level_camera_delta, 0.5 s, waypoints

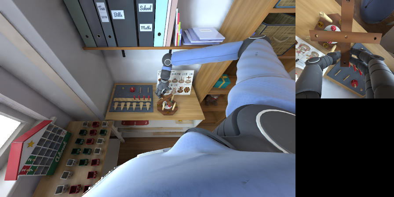R 132 743 602, -1 100 1, -81 -1 -58, 23, tips 0 -22 176, 15 23 178, -15 24 178. Base. Head -23 53. Camera 980, 0 80 60, 100 0 0

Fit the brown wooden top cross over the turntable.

R540506495499481499485t500514495i500488496m500488496 B500500500 E501500
